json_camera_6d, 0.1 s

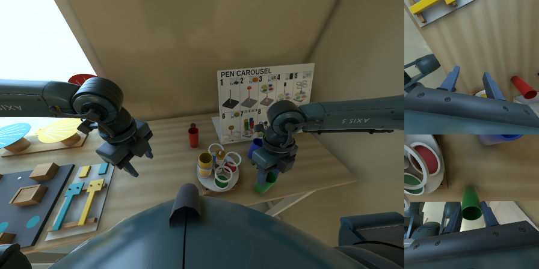R 200 134 411, 10 82 57, 90 -31 29, 41. L -173 83 386, 1 68 74, 40 -67 62, 54. Base. Head -5 47. Camera 472, 0 -68 -73
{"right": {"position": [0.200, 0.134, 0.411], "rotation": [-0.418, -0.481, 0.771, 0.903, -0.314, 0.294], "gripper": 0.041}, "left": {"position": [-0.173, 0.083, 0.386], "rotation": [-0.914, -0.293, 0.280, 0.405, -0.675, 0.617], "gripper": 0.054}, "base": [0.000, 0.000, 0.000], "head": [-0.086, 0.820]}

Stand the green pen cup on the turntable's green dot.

{"right": {"position": [0.200, 0.130, 0.407], "rotation": [-0.418, -0.481, 0.771, 0.903, -0.314, 0.294], "gripper": 0.036}, "left": {"position": [-0.173, 0.083, 0.386], "rotation": [-0.914, -0.293, 0.280, 0.405, -0.675, 0.618], "gripper": 0.054}, "base": [0.000, 0.000, 0.000], "head": [-0.084, 0.819]}
